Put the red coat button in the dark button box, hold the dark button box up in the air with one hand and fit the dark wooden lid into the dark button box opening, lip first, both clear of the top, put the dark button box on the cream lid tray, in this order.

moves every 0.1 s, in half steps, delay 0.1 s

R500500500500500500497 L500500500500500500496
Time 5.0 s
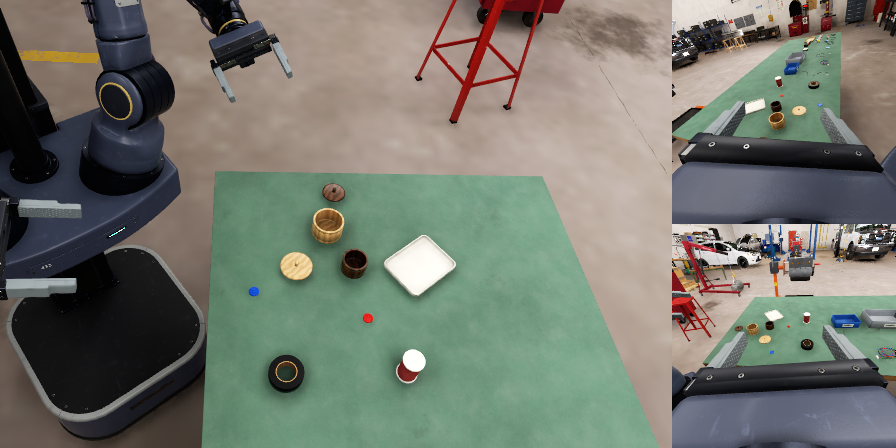C552 R435655350596520521522497403110e325598371 L485672459546521414413527460110e413601486

R500504502500500502500 L509504491500496502500
R503512508498500504493 L525510475503492506490
R505522513499500506500 L543518455503486510500
R508530517499500508494 L560526439503482514483
R508538521497500512500 L567532428504478516500
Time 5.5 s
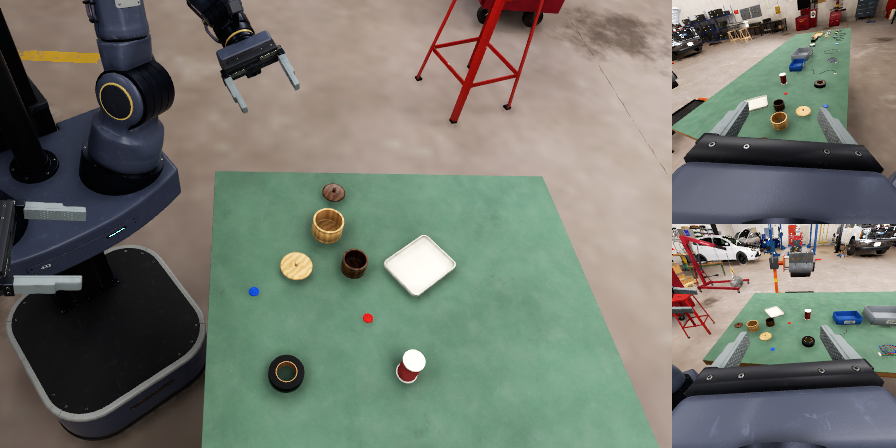C552 R436660353595524521522497403097e326598370 L494676451552526419415522453092e417599484

R509544525498500514493 L570534426504476516493
R509548529498500514500 L566534424504474516500
R511550529498500516493 L562536423506474517492
R511548527498500516500 L554536424506476517500
R511548527498500514500 L548534422504476516500
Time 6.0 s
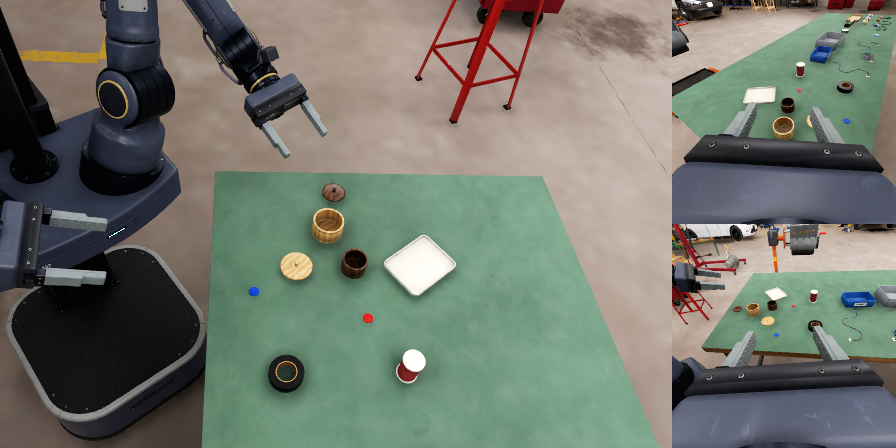C552 R439672360590537520523498403083e332597366 L512685430564538433425512436077e432598482

R511546527498500514494 L544534421504476516492
R509542525498500514500 L538532425506478515500
R507538525497500512500 L531528434506480515500
R502524518 L518518458503486510500
R499508506 L504506483
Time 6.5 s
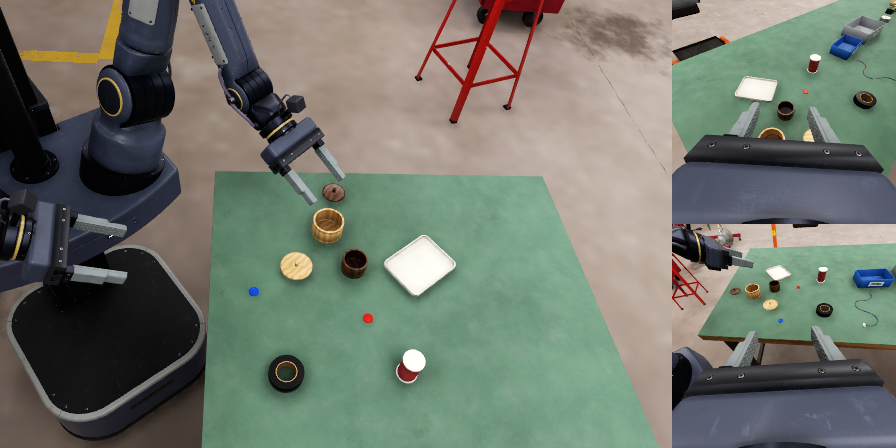C552 R442683366586548519523498403077e339597363 L522693413569549447436506423069e450598471

hold
hold
hold
hold
L498500500e499498488
Le498496486
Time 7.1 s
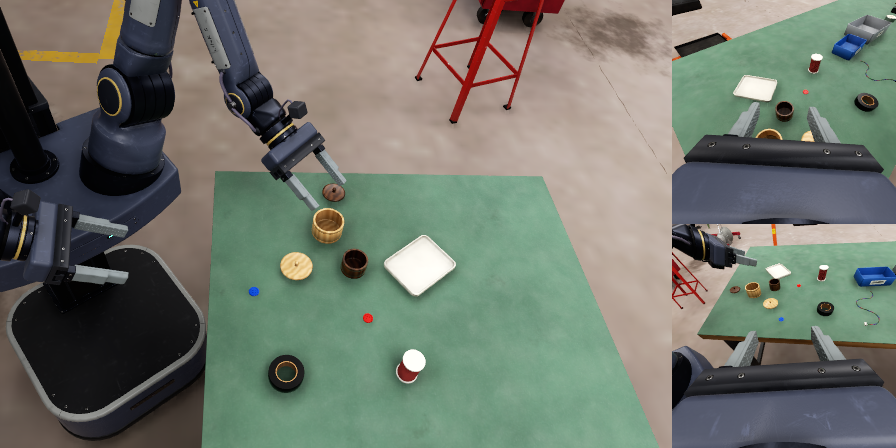C552 R441683366586547519523498403077e339597363 L522693413569549447437506423069e450598471

hold
Le496496484
hold
L500500502e496496478
Le494492464
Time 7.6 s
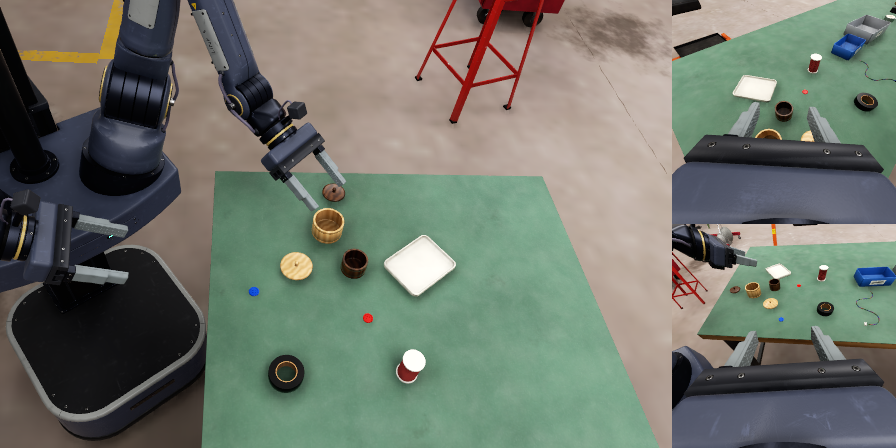C552 R441683366586547519523498403077e339597363 L522693413570549447437506423069e449597467

Le491490455
Le488490447
Le487492437
Le486494427
Le485498421
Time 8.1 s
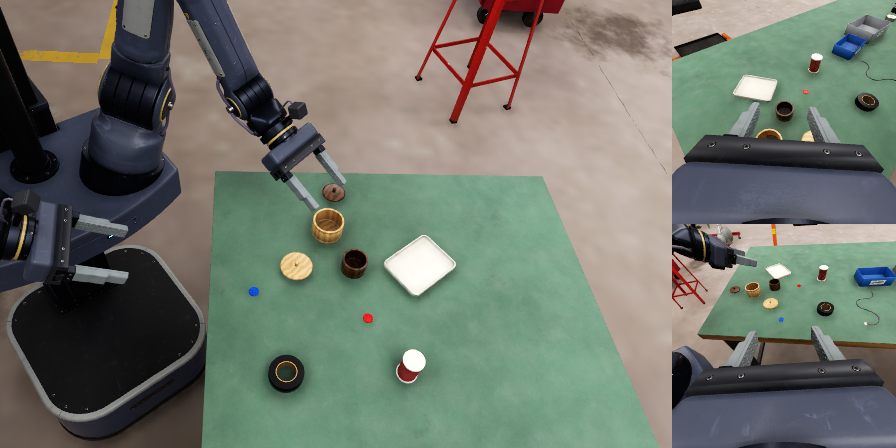C552 R441683366586547519523498403077e339597363 L522693412570549447437507423069e446595452

Le487504417
Le489508413
Le488514411
L498500502e490522407
Le492530404
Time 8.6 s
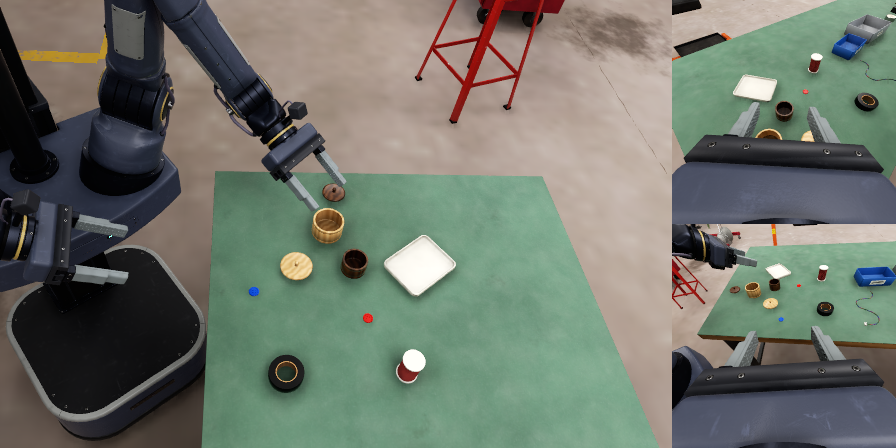C552 R441683366586547519523498403077e339597363 L522693412569549447437506423069e443598428

Le492536406
R503510508498498504493 L508506483500494504492e484540409
R506530519497498510500 L524522447503482512500e468546407
R509546529498500514486 L534534420504476518484e457546416
R509552531498500516500 L534538410504472518500e461538438
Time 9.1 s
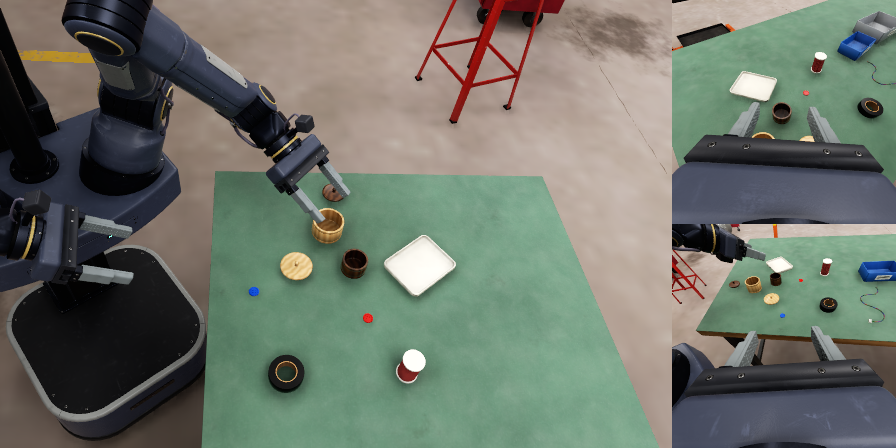C552 R443689369582553519523499403067e345597361 L526698402570555455444503417067e437609404

R509550531498500516489 L533536414506472517478e478524464
R509548531496500515500 L531536414506474517500e500514482
R510550533496500515494 L531538416506474517494e526508495
R509548531498500516500 L532538422504474518500
R507546529498500516494 L531540432504478516496
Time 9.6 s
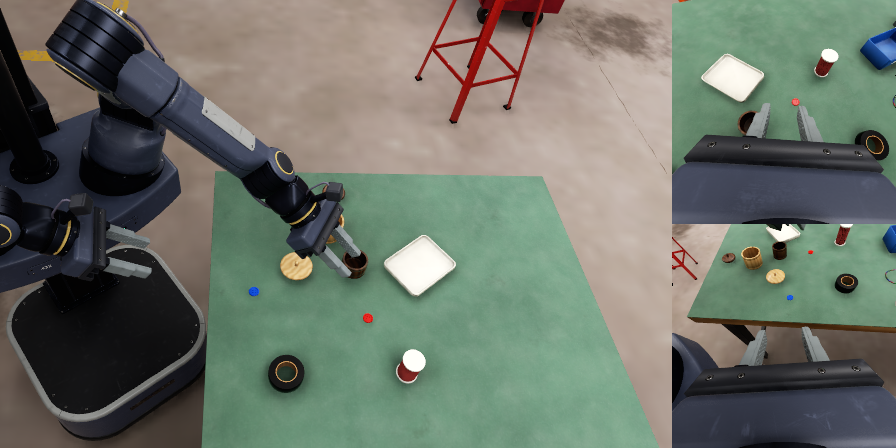C552 R446702377574565518524500403050e362597362 L536709379569568475466500406039e440613399

R507542525498500514500 L531542448503480514500
R507536523497500510497 L529546467503482512500
R504530520497500508500 L528550481503486510500
R502520516499500506500 L523548493501490508500
R501512510498500504500 L518538498501492506500
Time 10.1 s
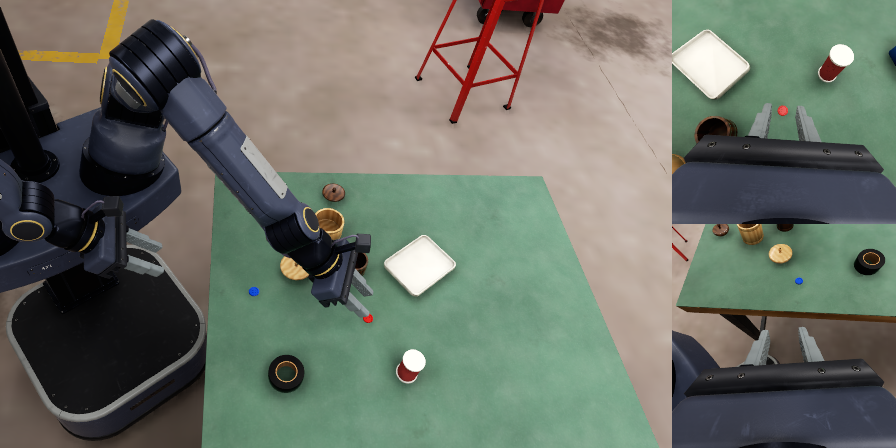C552 R448712383567572516524500403041e375598368 L544722371564576488481500402035e457619398

R501508506 L510524499500494504500
R498504504500500502500
L498500502
hold
hold
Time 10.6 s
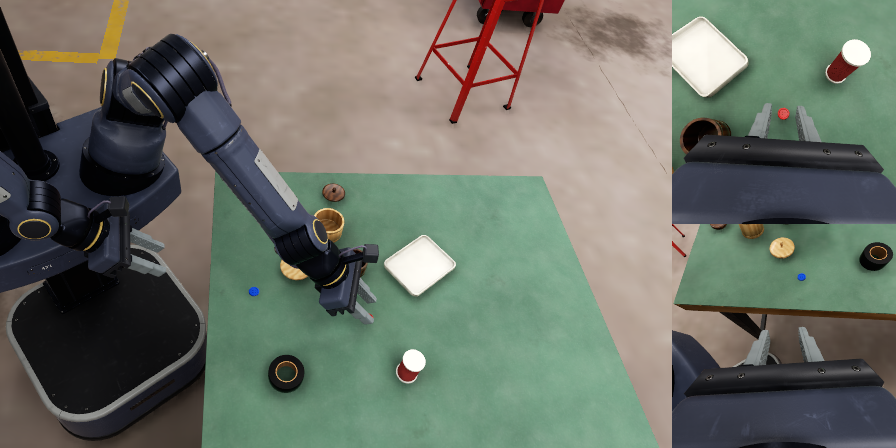C552 R448713383566574516524500403041e377599369 L545725371563577490484500401035e460622398

hold
hold
L498496500
hold
hold
R498498502
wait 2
R498498500 L500502500
L502506500
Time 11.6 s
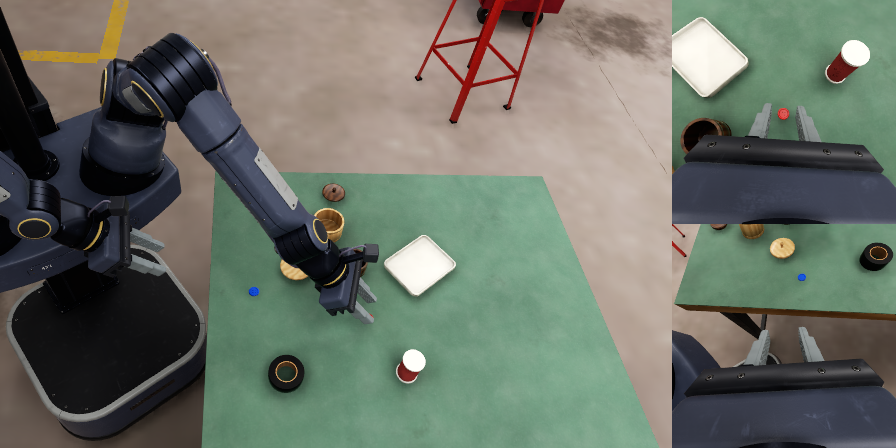C552 R448713383566574516524500403041e376599369 L545725370563577490484500401035e460622398

L504508500
L504508498
L504508498500500500500
L502508500
L500508502
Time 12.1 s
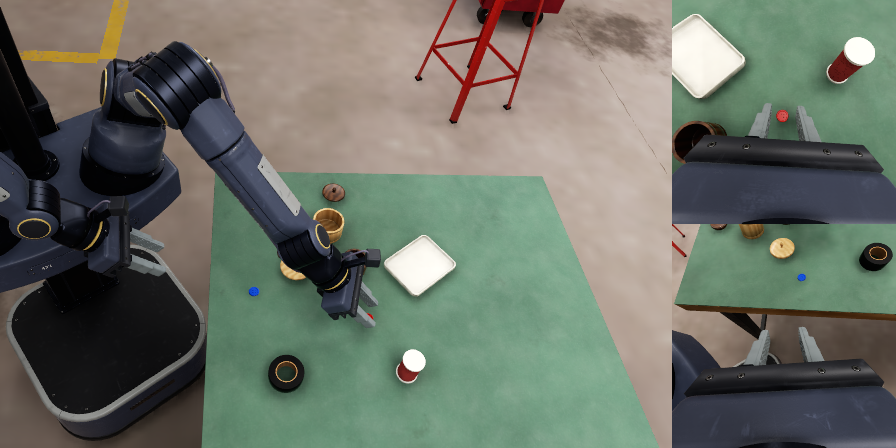C552 R448713383566574516524500403041e376599369 L547728370563577490484500401035e461624396

L500508500
L500510500
L498510502
L498508502
L498508500
